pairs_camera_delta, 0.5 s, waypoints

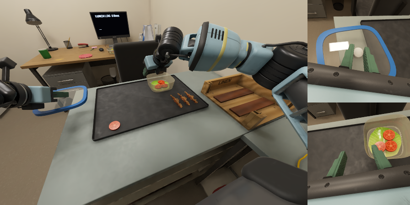R -14 -154 522, -33 15 93, 88 -30 36, 58. L -368 -32 407, 2 -8 100, 100 1 -2, 22. Base. Head -22 41. Camera 374, 0 -75 -66

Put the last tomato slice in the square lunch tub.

R: position x=-93 y=+116 z=-105 rotation rx=+2.4 ry=-3.9 rz=-1.5 | L: position x=+0 y=+0 z=+0 grip=-8 | base forward=+0 left=+0 turn_left=+0.0
